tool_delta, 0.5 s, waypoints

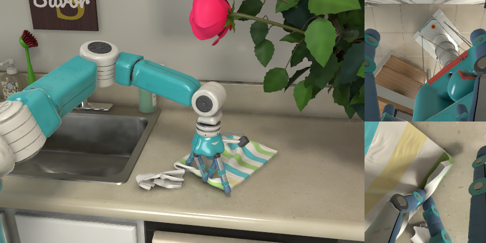R 63 548 848, 0 100 1, -81 0 -59, 0, tips 0 -8 126, 80 0 121, 0 4 127, -80 0 121. L -650 251 694, 0 100 0, 80 0 60, 126, tips 0 73 123, 73 0 123, 0 -73 123, -73 0 123. Camera 578, 0 42 91, 100 0 0

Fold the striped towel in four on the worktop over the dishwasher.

R511514512499501500500t500531476i504500497m500456462r496500498
